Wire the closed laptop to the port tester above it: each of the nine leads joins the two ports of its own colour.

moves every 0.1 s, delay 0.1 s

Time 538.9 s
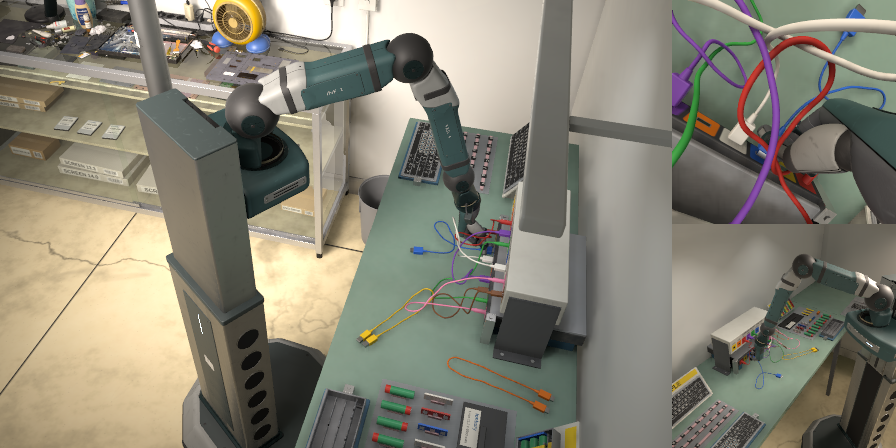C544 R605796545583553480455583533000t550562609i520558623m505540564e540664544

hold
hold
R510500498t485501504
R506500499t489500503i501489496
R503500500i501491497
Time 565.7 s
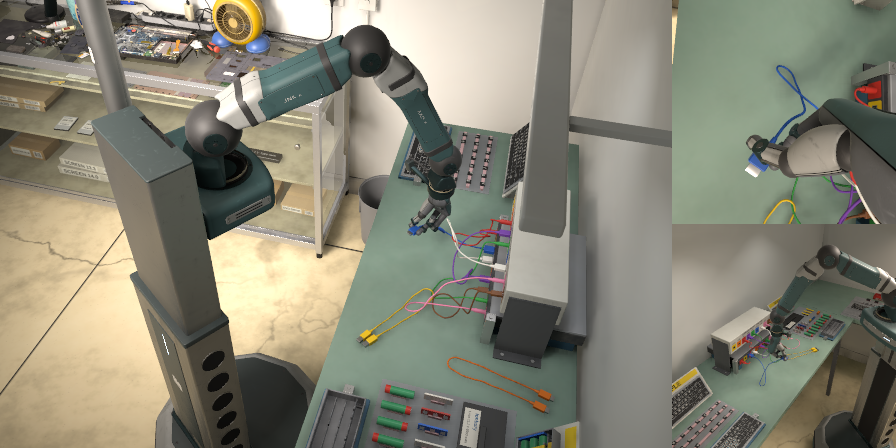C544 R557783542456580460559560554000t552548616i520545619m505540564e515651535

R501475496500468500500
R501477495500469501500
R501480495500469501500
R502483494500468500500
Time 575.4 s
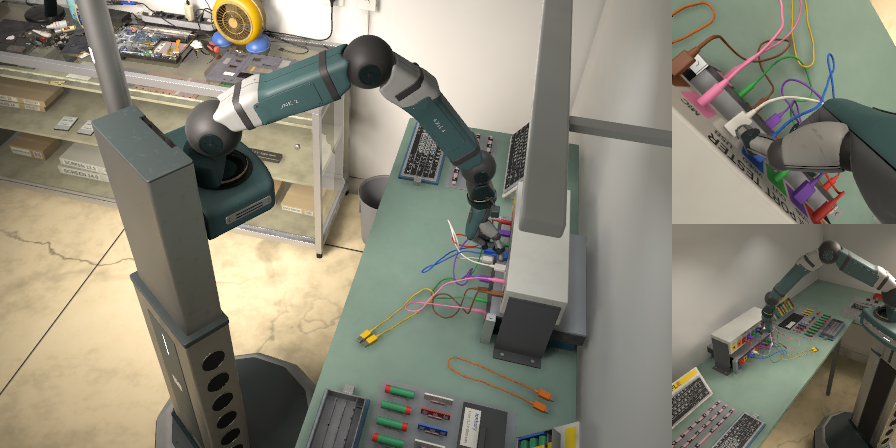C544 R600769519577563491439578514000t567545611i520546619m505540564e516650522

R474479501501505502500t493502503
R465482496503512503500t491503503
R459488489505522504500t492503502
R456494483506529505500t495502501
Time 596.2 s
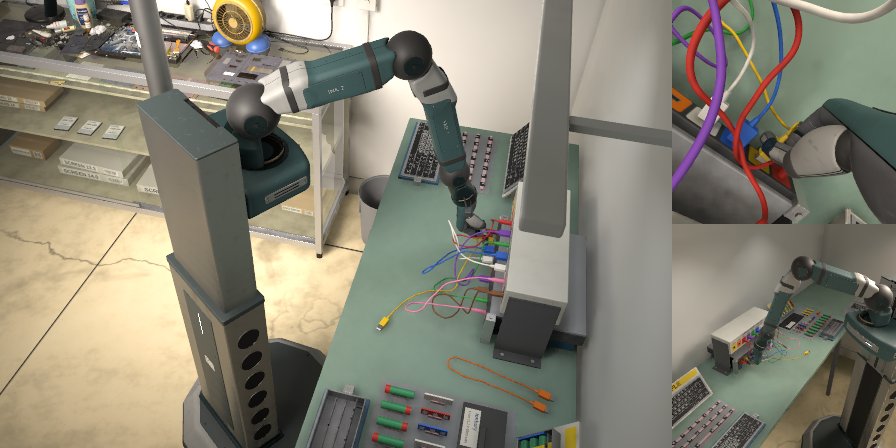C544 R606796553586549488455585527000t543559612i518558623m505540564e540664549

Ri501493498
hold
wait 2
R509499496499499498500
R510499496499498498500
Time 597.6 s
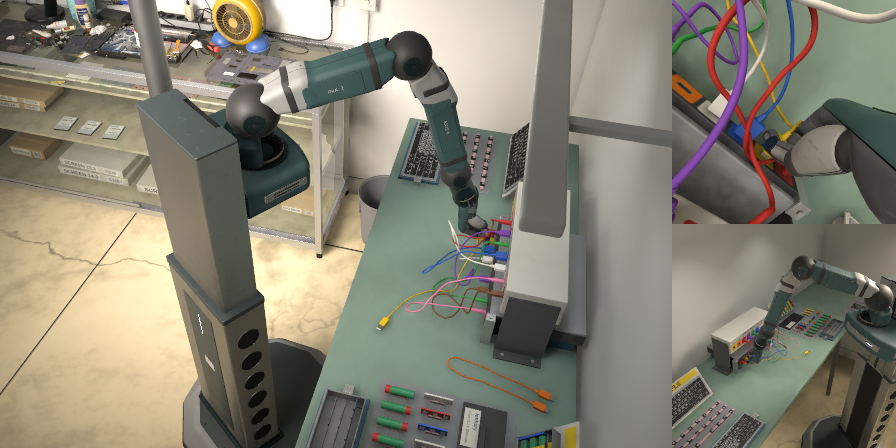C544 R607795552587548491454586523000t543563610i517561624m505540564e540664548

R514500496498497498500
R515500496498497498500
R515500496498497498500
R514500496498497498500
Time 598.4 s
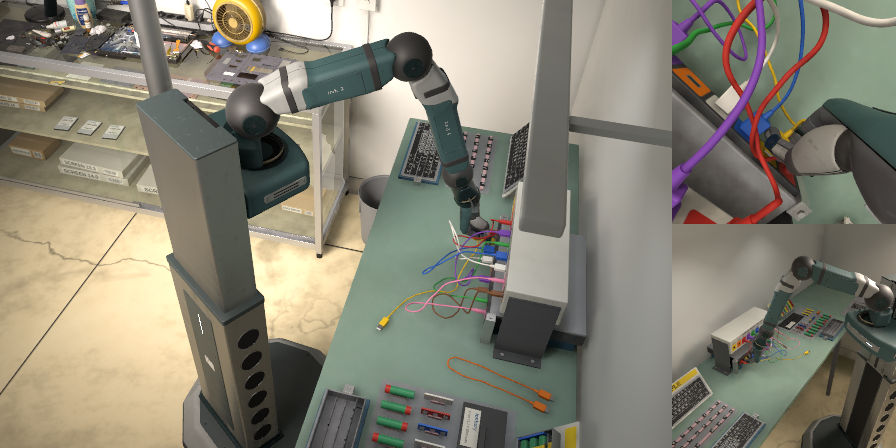C544 R608795552587548494454587519000t543565608i516561624m505540564e540665548

R514499497
R514499498
R515499498
R515499498499498498500
R516499498
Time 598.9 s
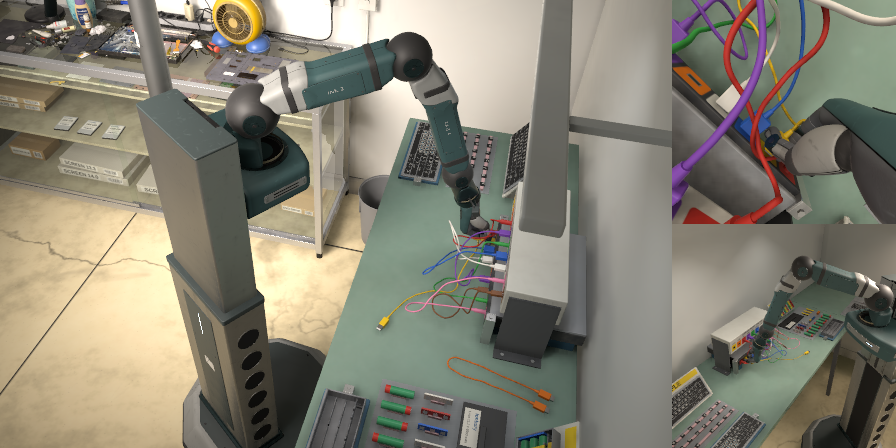C544 R608795552587548494453586518000t543566608i516562624m505540564e540665548

Ri502494499
R516499497
R516499497
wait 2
R512500498t495499502
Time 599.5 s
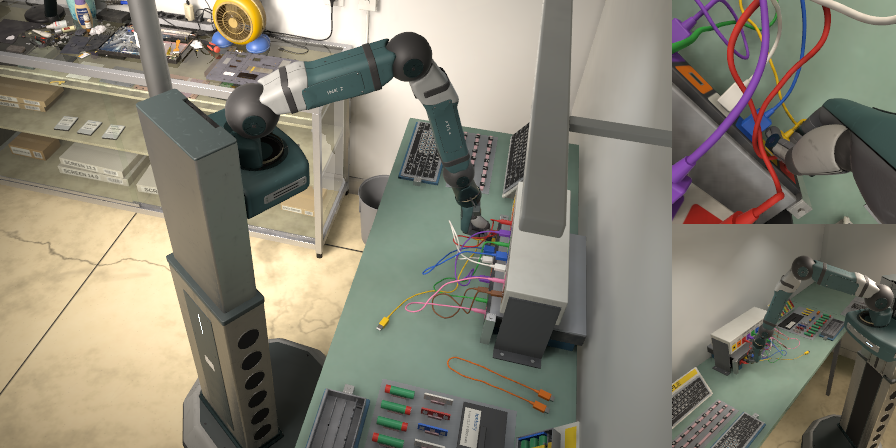C544 R608795552587549494453586518000t542566607i516563624m505540564e540664548

R508500499500499497500i502495499
R504501499
R501501499
R500500499
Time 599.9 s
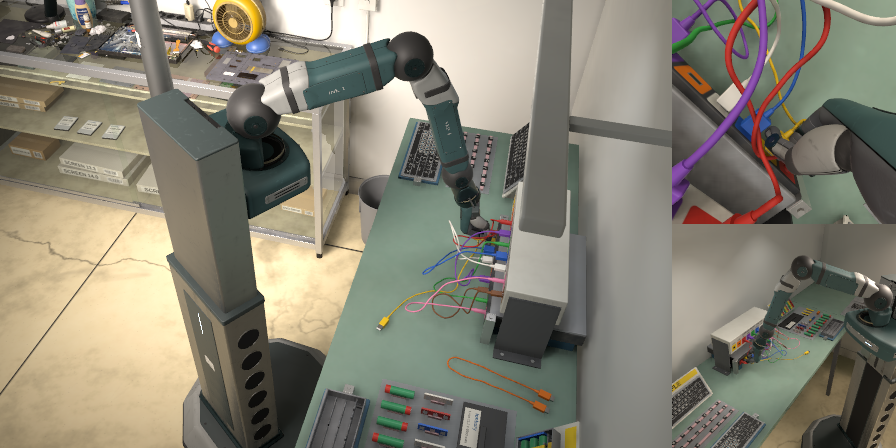C544 R608795552588547494455587519000t543566608i516563624m505540564e540664548

R501500499t497500501
R501500500
hold
hold
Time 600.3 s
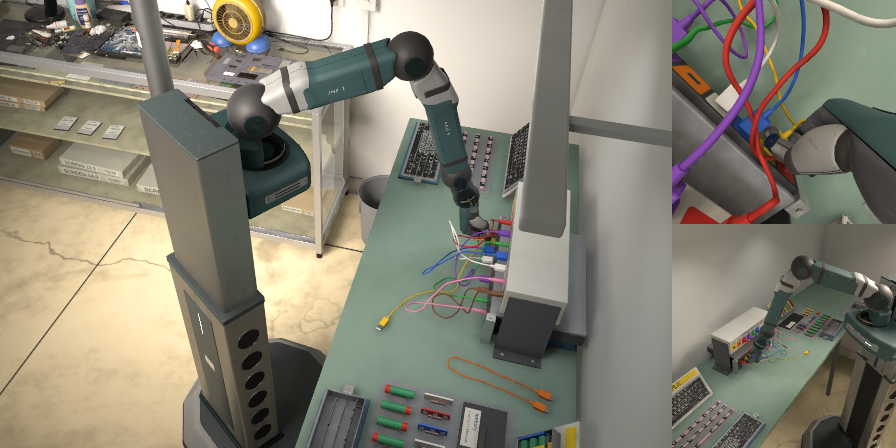C544 R608795552588547495455587518000t544565608i517562624m505540564e540664548

R501500499t502495503i500500501
R501500498i500501500
Rt500495504i500499500
Rt500495504
Rt501494504
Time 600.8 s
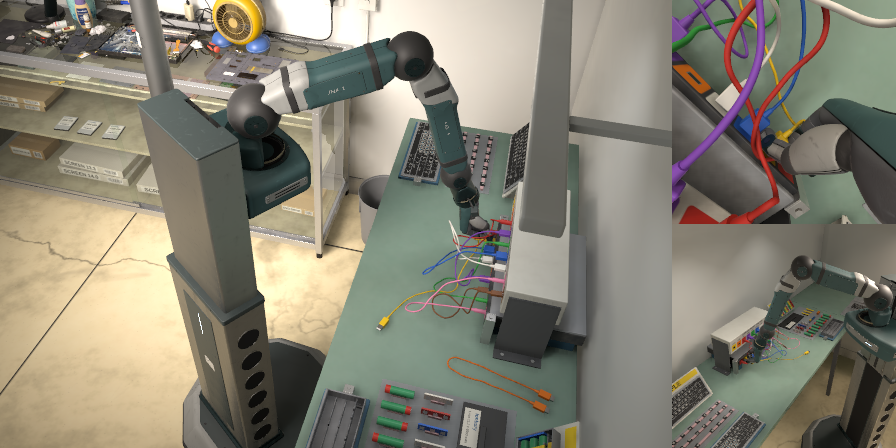C544 R608795552588547495455587518000t546560611i516563624m505540564e540664548

Rt501494503
Rt503494503
Rt504494502i501499500
Rt505494502
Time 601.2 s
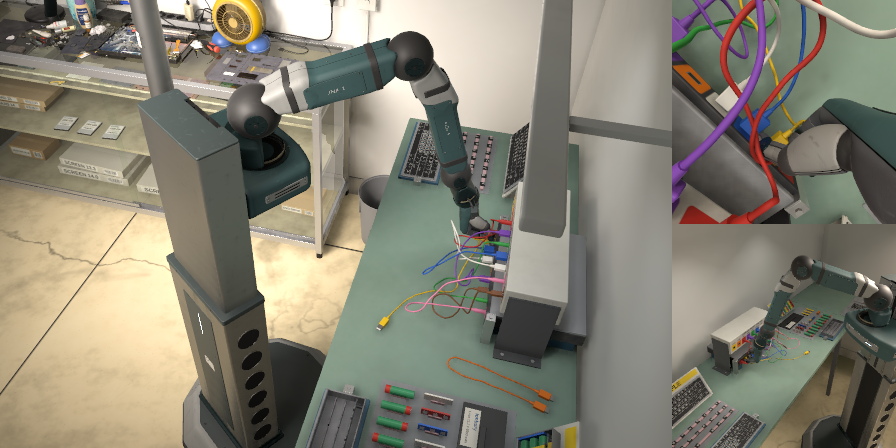C544 R608795552588547495455587518000t548555615i516563624m505540564e540664548

Rt505494501
Rt505494501
Rt505494501
Rt517480501
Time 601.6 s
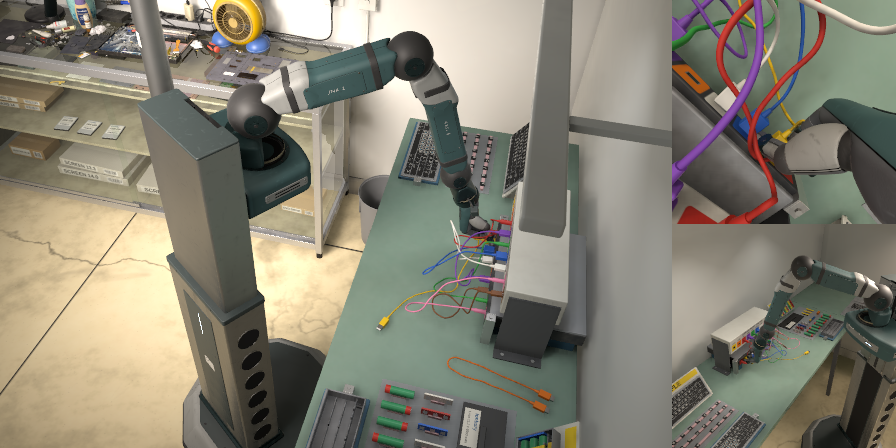C544 R608795553588547495455587518000t549555614i516563624m505540564e540664548

R500497499t527471496
R497493499t528466495
R492488499500499500500t525464496
R488487502500498500500t505472502
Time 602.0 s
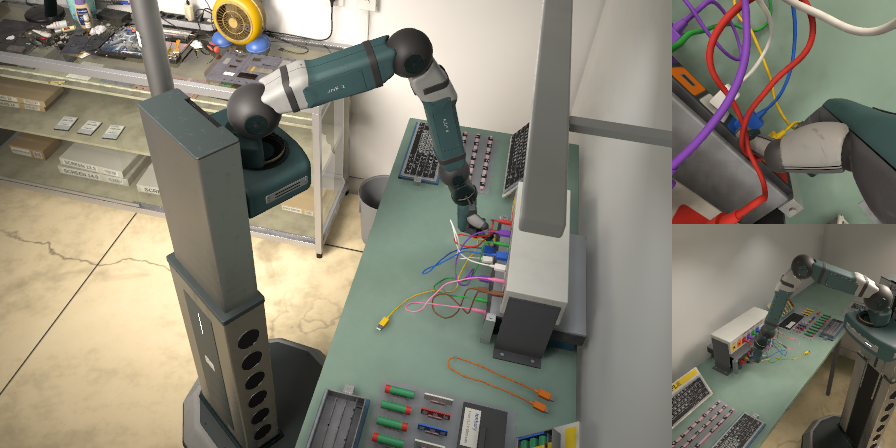C544 R606792553588547495455587518008t574528611i517562624m505540564e539661548

R479490508500499502500t495498504
R470491512501501504500t484518506
R460493516503505509500t481523505
R453495518504509513500t483519503
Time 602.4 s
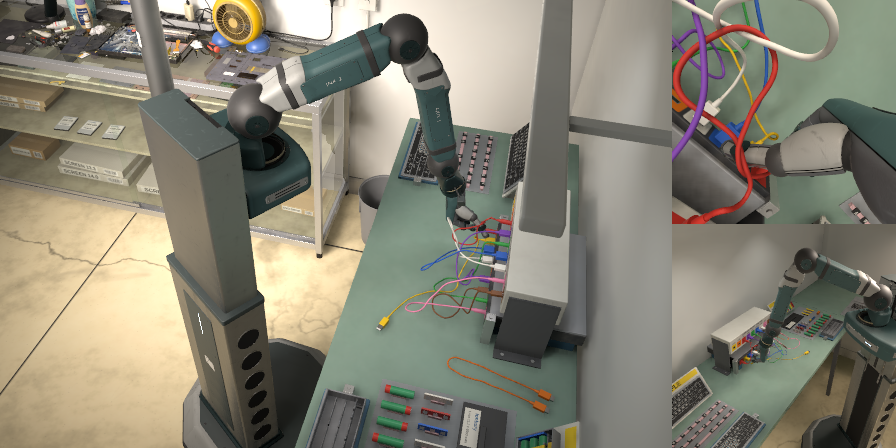C544 R593789557585553494450584521001t560535618i517562624m505540564e535653552

R450497515503512514500t489510501
R449498508503515514500t494506500
R457499500502514511500t497503499
R478500497501508506500
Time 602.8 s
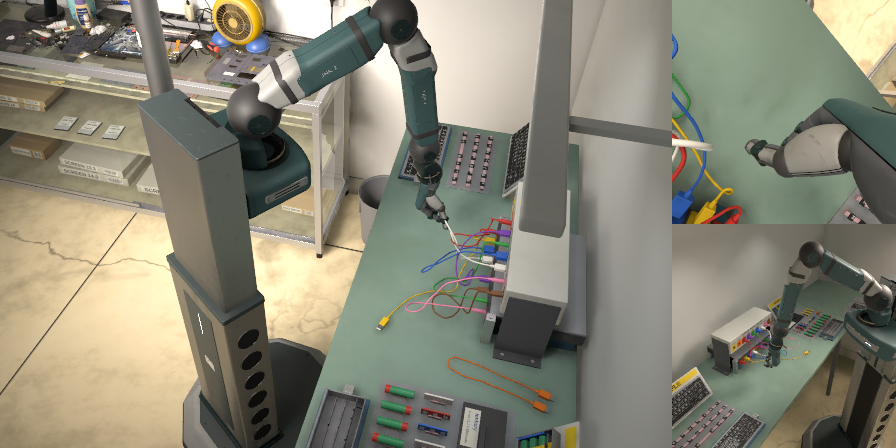C544 R573788560571567481441573535000t549546618i517562624m505540564e530647556

hold
hold
R500500500500500500500
hold
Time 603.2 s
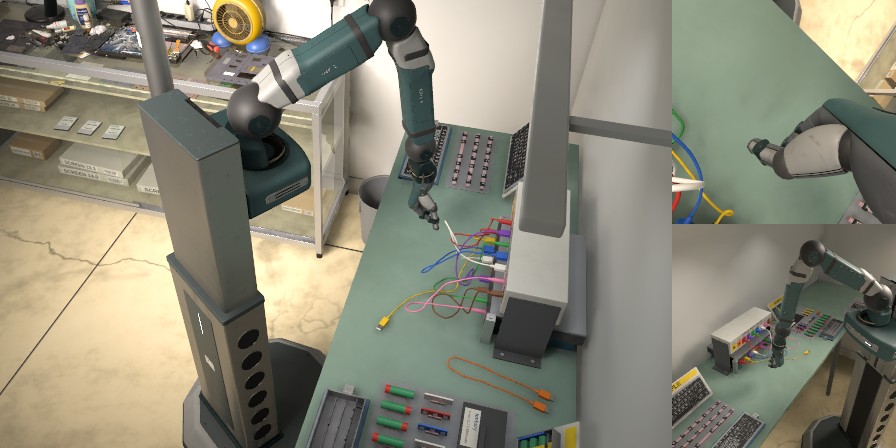C544 R571789560570569480440572536000t549547618i517562624m505540564e530646556

hold
R487500495500505502500
R472499490501511505500t500501500
R459499485501517507500
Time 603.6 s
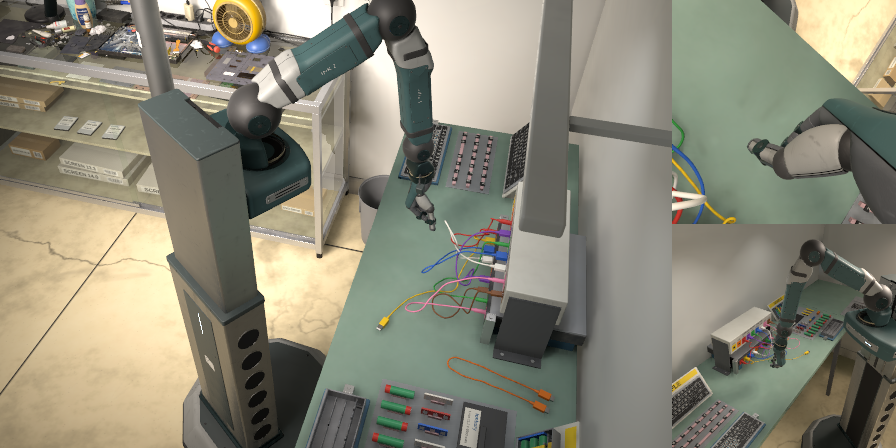C544 R565788557566571475441569541000t549547618i517562624m505540564e530645556

R453499481501521508500
R454500473500524508500
R460502465500527508500
R470504455500531506500
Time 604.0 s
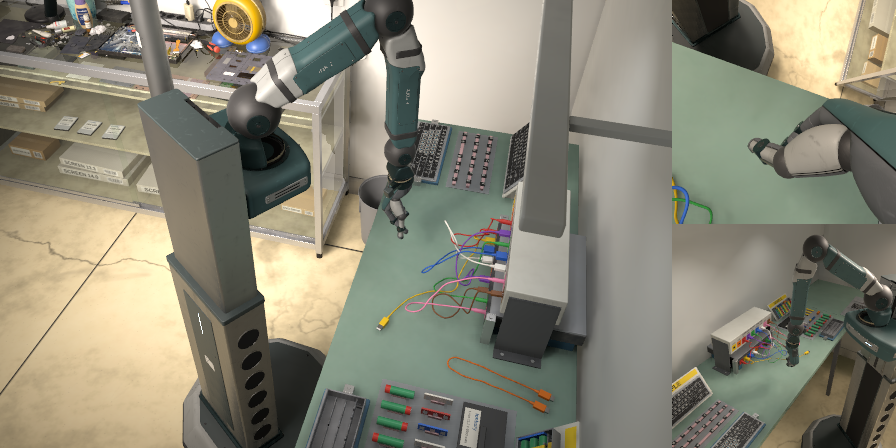C544 R546789545545577456452563561000t549547618i517562624m505540564e529642551

R479505449500533504500
R484505447500534503500
R487505447500534503500
R492507447501534503500
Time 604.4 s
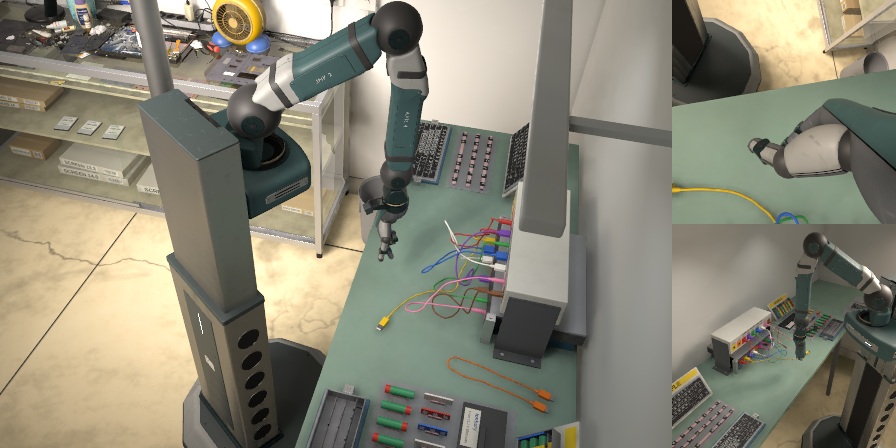C544 R537791522515579441484561578000t549547618i517562624m505540564e532644532

R498508448501533502500
R506511451500531501500
R514513453500528501500
R519514455500526500500
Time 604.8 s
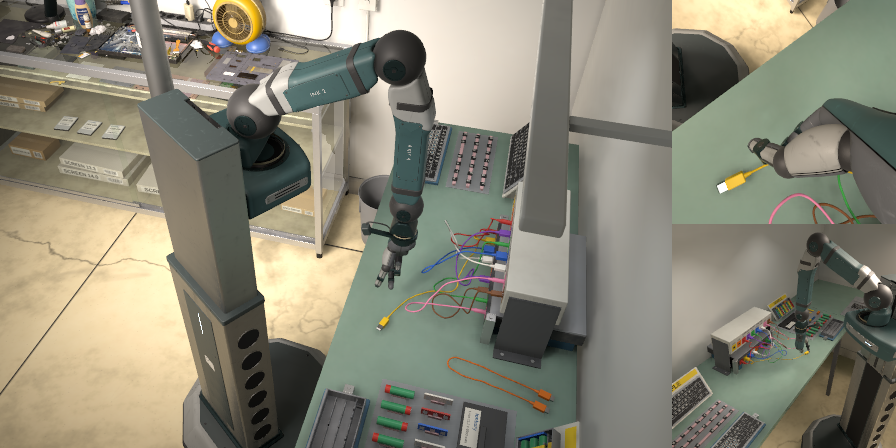C544 R539796498482580443523560577000t549547618i517562624m505540564e531649512

R520514457500524500500
R517512463500520500500
R513509471500515499500
R507505484500508499500
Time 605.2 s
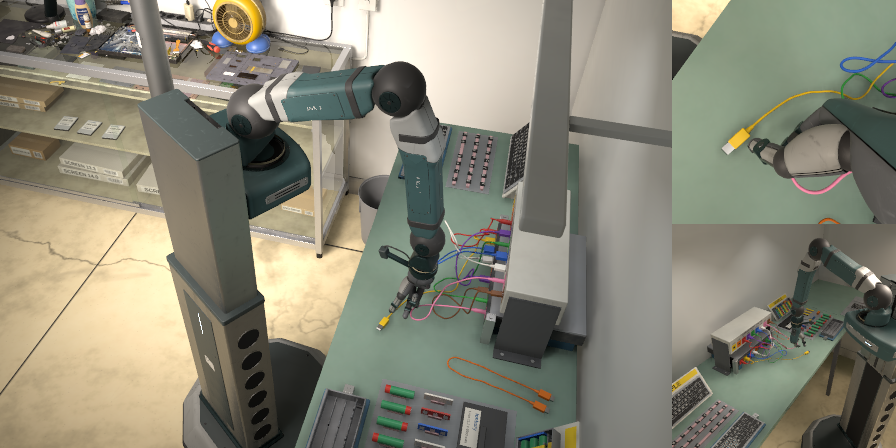C544 R546801484468580449543560568000t549547618i517562624m505540564e531657501

hold
hold
hold
Rt500498501i503495501
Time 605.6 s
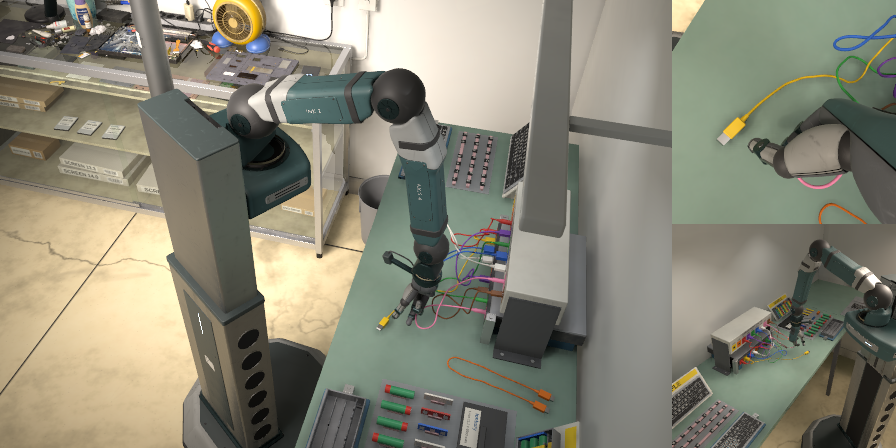C544 R546801484467580449543560567000t549547618i517562624m505540564e531658500

Rt504498499i503483495
Rt504498499
R500500500500500500500
hold
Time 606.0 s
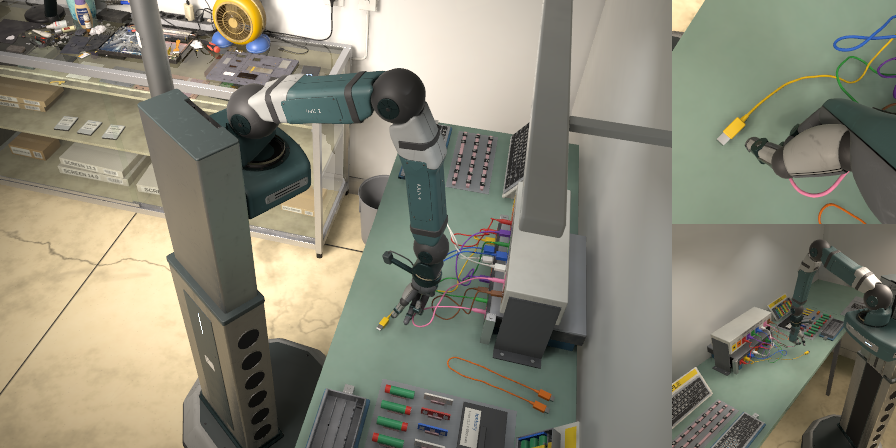C544 R546801484467580449543560567000t552545617i520545620m505540564e531657500

hold
hold
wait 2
R495503504
R490507508500501500500t500501500
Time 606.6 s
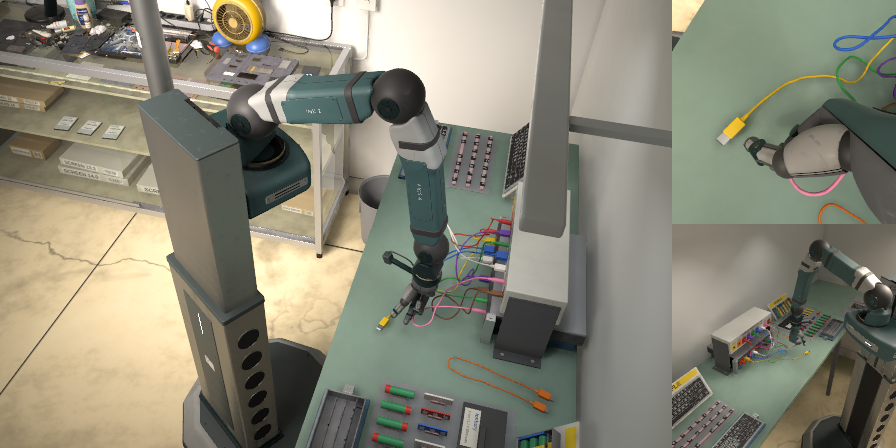C544 R545802484467580449543560567000t553545617i520545620m505540564e531658500

R485511512500503500500
R483513513500503500500
R486515510
R491515507500501500500
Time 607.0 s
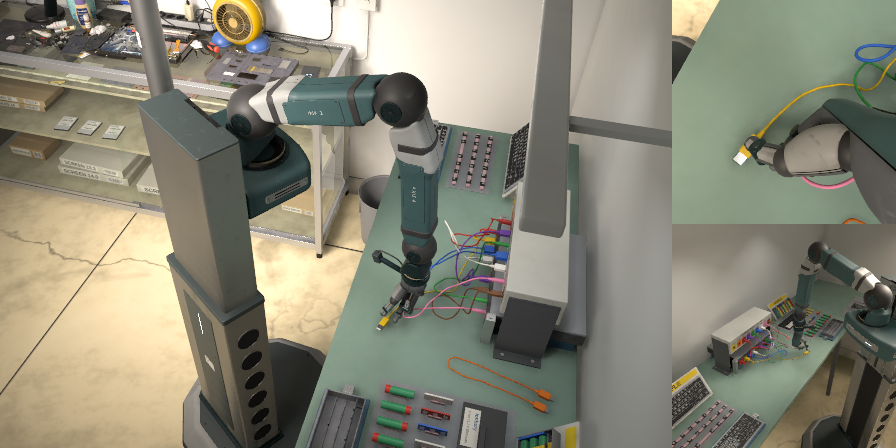C544 R539807489466580450545560566000t553546617i520545620m505540564e532661501

R494513504
R497510502
R497508501
R497506500
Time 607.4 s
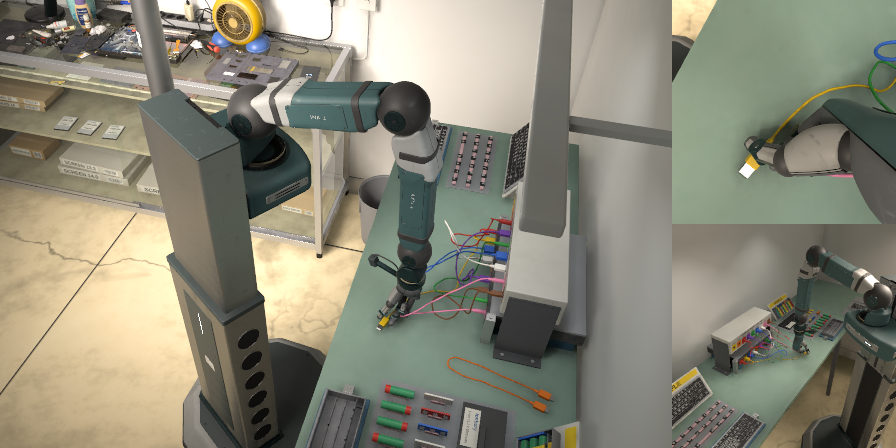C544 R538812490465580451546560565000t553546617i520545620m506540564e534665501

R497504500
hold
hold
hold
Rt488507501
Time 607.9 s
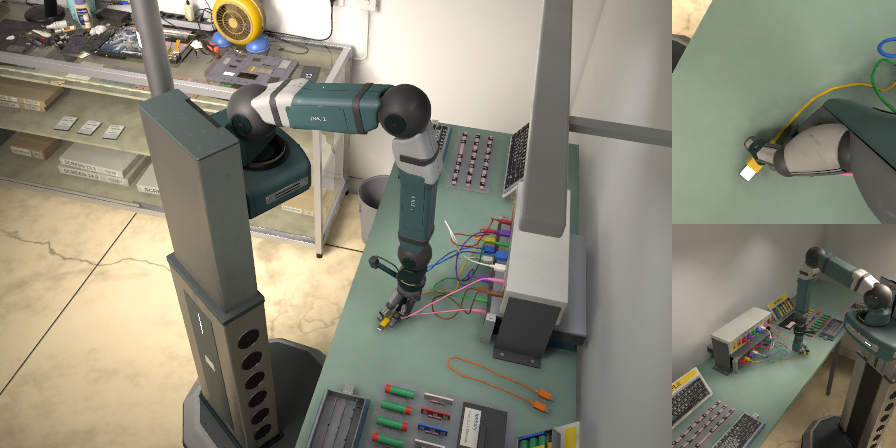C544 R538812490465580451546560565000t553546617i520545620m506540564e534666500

hold
Rt488506501i501500500
Rt488504501
Rt488503501
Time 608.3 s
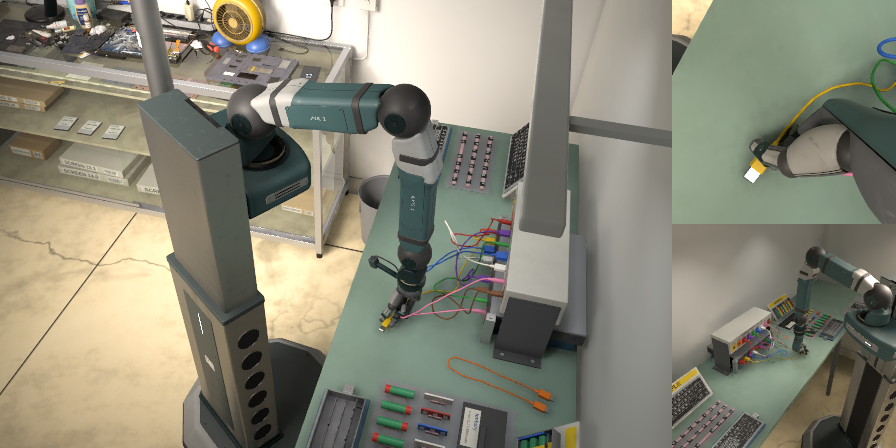C544 R538812490465580451546560565000t547548619i521546620m506540564e534665501

Rt488502501i500498499
Rt488504500
Rt488505500
hold
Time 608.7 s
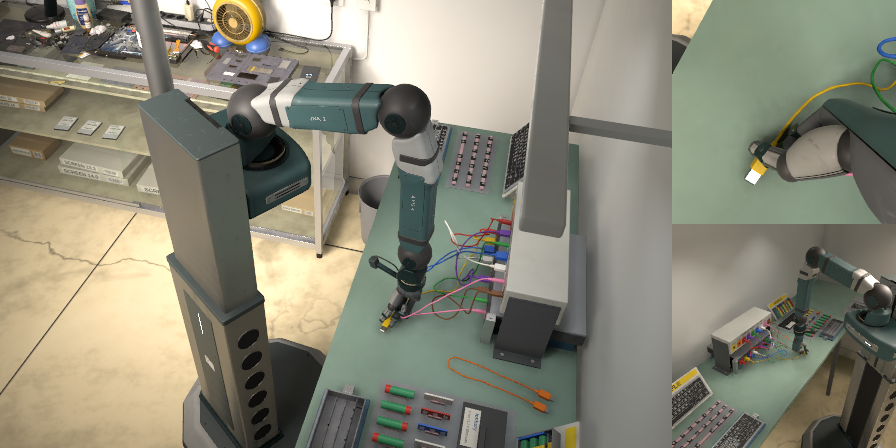C544 R538812490465580451546560565000t546546618i520546620m506540564e534665501

hold
R496498501
R496494501
R496490504500498500500
R496488508500495500500
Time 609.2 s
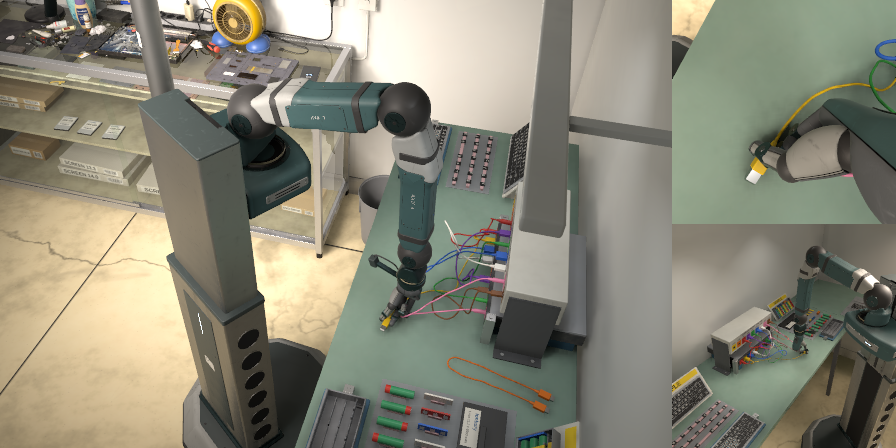C544 R538810491466580450546560565000t546546618i521547620m506540564e533663501

R496486518500490500500
R496483527500486500500
R497483533500483501500
R499484534500481501500
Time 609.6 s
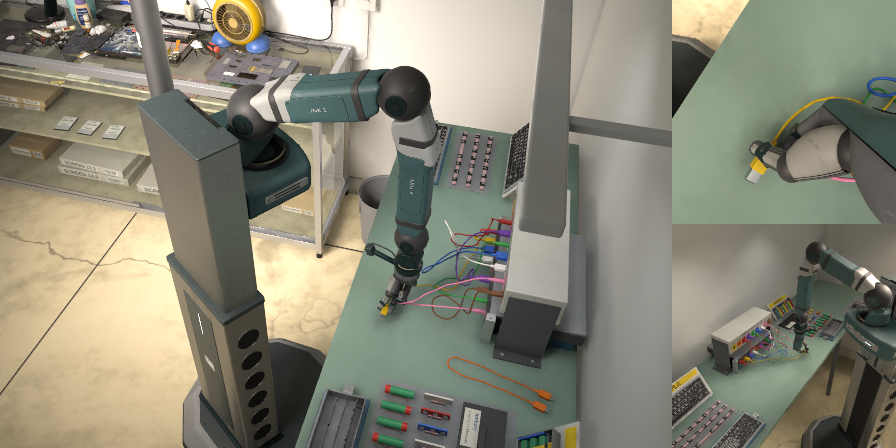C544 R537804499474580446536560572000t546546618i521547621m505540564e534656510

R501485536500479500500
R503486538500477500500
R506486540500475500500
R508486541500473500500
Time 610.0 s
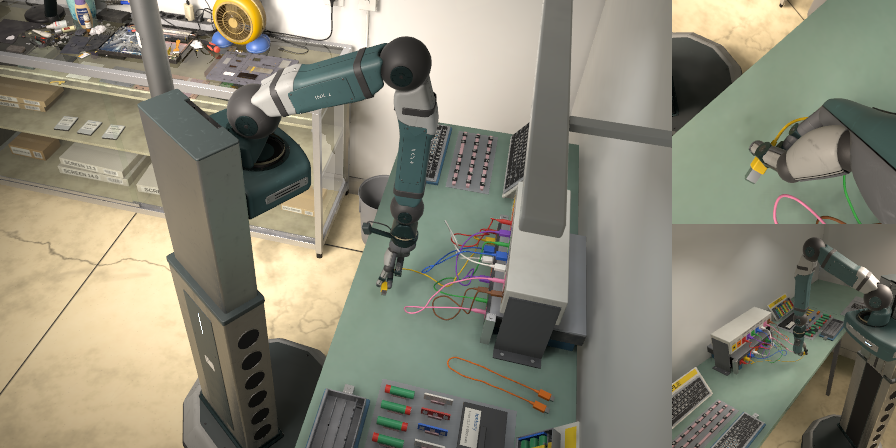C544 R538798514492580440511560579000t546546618i521547621m505540564e534650526

R508487541500473500500
R508487540500474500500
R510487539500474501500
R513487539500474501500
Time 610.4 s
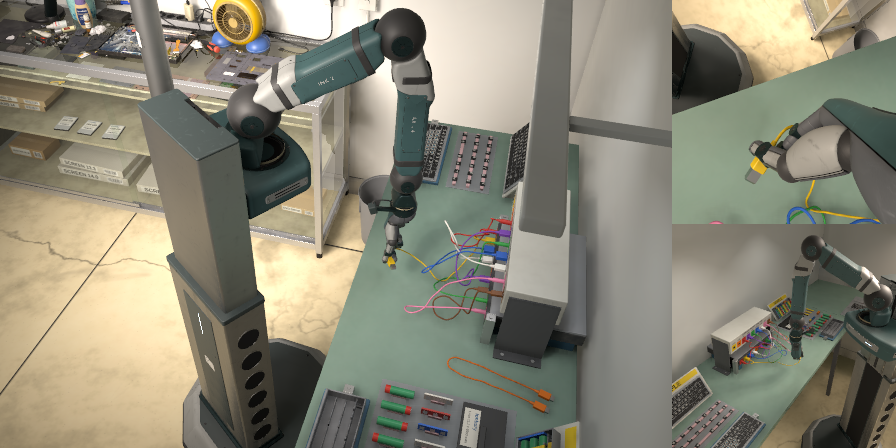C544 R542792532516580442479560577000t546546618i521547621m505540564e532644542

R518487537500474500500
R520488535500475500500
R522488533500476500500
R523487533500477500500
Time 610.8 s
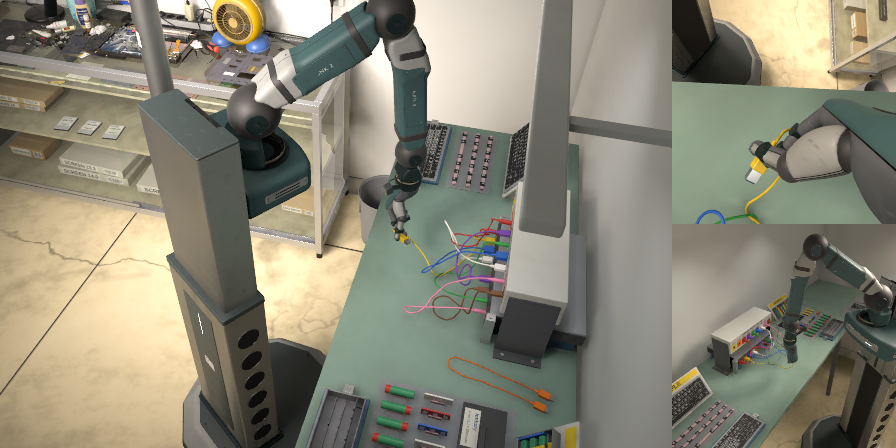C544 R550786548536580452452560564000t546546618i521547621m505540564e528641553

R525487532500478500500
R526488531500479500500
R529488526500481500500
R532489521500483500500
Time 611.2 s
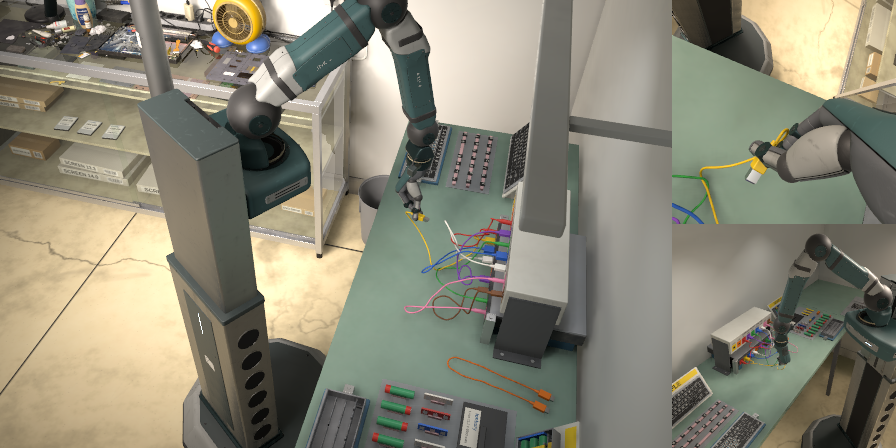C544 R563780564550580467432560543000t546546618i521548621m505540564e525640559

R535490515500486499500
R536491511500488499500
R538491509500489500500
R537492507500491500500
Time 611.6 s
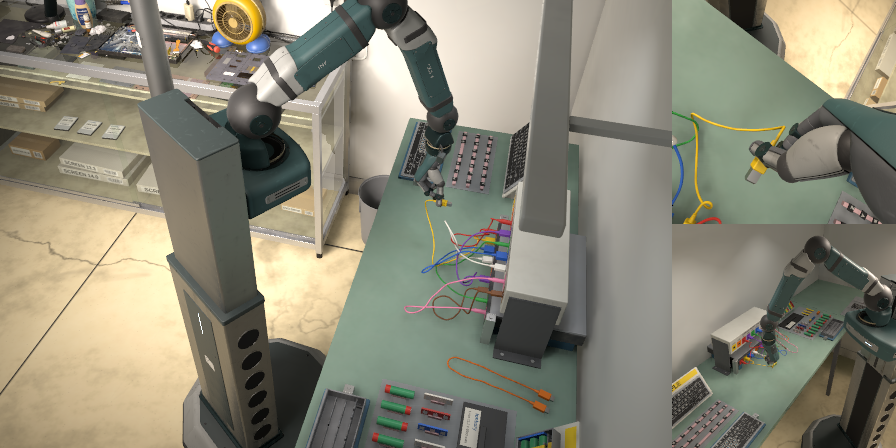C544 R577777569555580477426560531000t546546618i521548621m505540564e527643560

R536493505500493499500
R533495502500495499500
R529497498
R527499495500501500500
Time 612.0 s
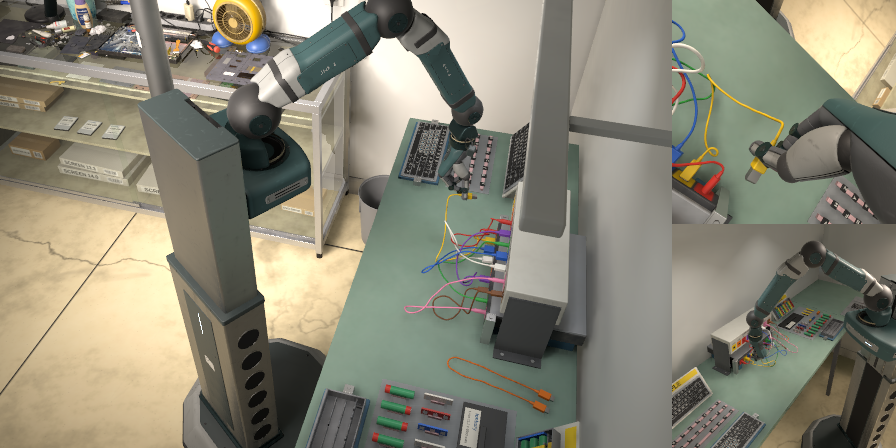C544 R592774572557580482424560523000t545546618i521548621m505540564e531648559

R526501493500504500500
R525501493500504499500
R522501494500503499500
R518500495500502500500
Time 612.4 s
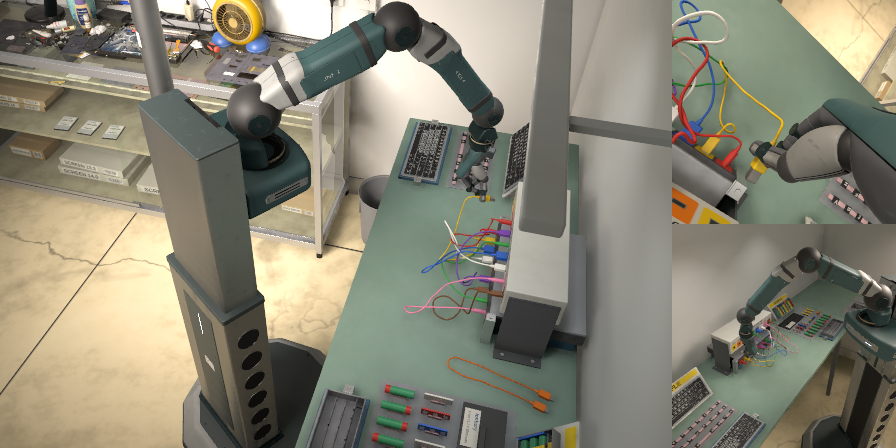C544 R603774569557580480425560527000t545546618i521548621m505540564e535655557

R514500496500502500500
R511500497
hold
hold
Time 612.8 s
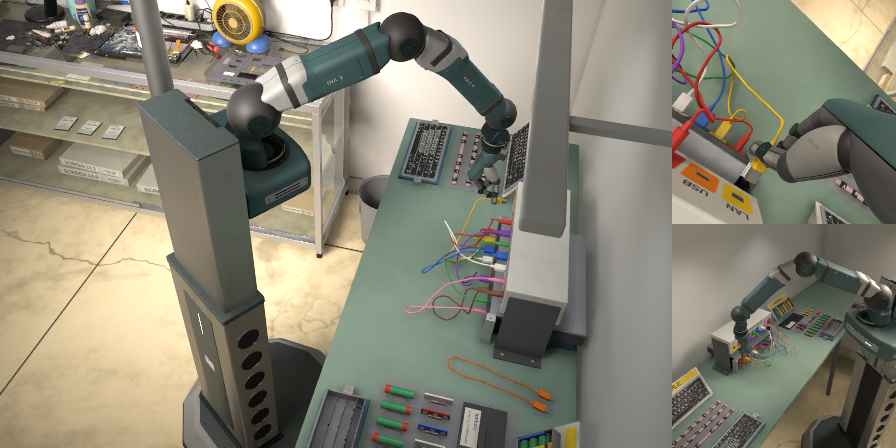C544 R608774567556580478425560528000t545546618i521548621m505540564e536658556

R500500500
hold
hold
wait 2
R504499499500503500500
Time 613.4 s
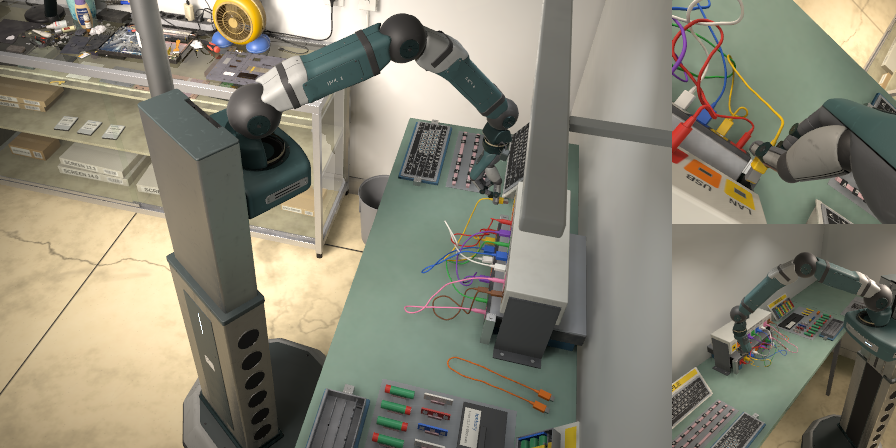C544 R608774567556580479425560528000t545546618i521548621m505540564e536658556

R507499498500505500500
R507500497500504500500
R506500498
R505499499
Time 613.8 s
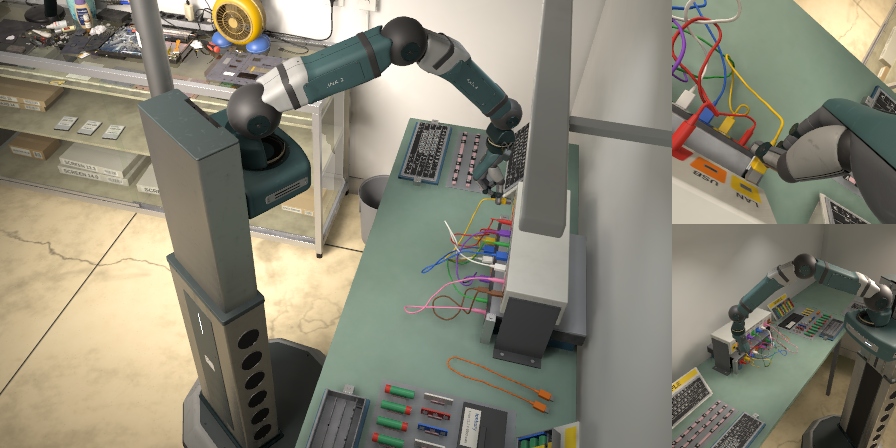C544 R611774566555580476427560532000t545546618i521548621m505540564e537660556

R504500499500500499500
R503500499501500497500
R503500499501500494500
R501499499502500490500
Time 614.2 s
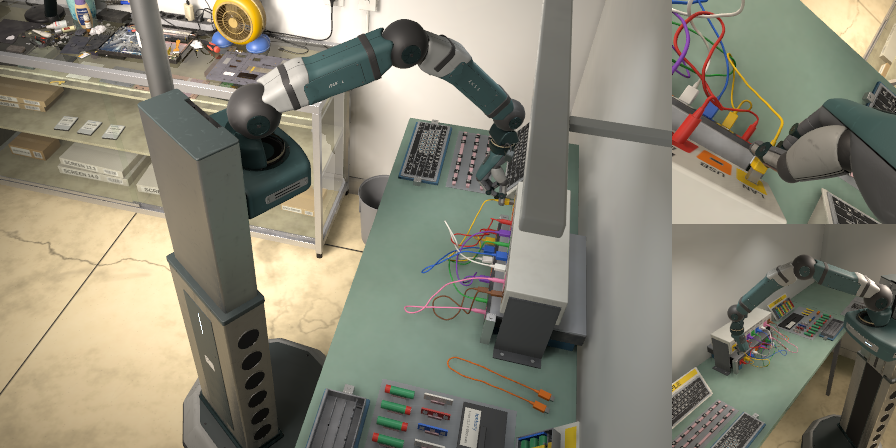C544 R613774566557578476429562533000t545547618i521549621m505540564e537660555

R501499499503500487500
R501499498503501486500
R502499498503501486500
R502498499503500487500
